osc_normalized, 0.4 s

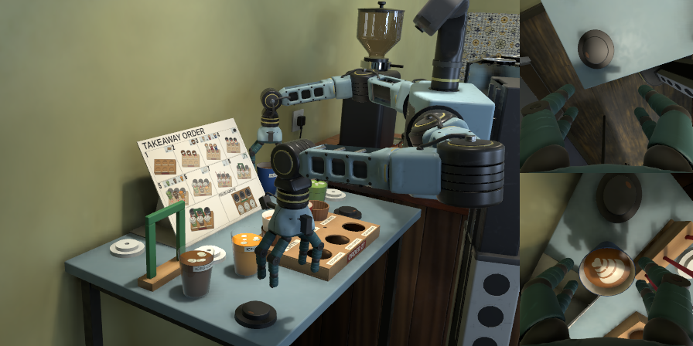R 538 -385 104, 0 0 -100, -95 -30 0, 87, tips 18 -52 131, 19 51 132, -19 52 132, -19 -51 131. L 332 386 131, 0 0 -100, -64 -77 0, 85, tips 19 51 131, 19 -50 131, -19 -51 131, -19 50 131. Base. Camera 192 1308 612, 21 -93 -30, -97 -23 4

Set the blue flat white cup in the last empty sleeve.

[-0.003, -0.002, -0.036, 0.000, 0.000, 0.000, -0.57, 0.000, 0.000, 0.000, 0.000, 0.000, 0.000, 0.000, 0.000, 0.000, 0.000, 0.000, 0.000, 0.000, 0.000, 0.000, 0.000, 0.000, 0.000, -0.52, 0.000, 0.000, 0.000, 0.000, 0.000, 0.000, 0.000, 0.000, 0.000, 0.000, 0.000, 0.000, 0.000, 0.000, 0.000]
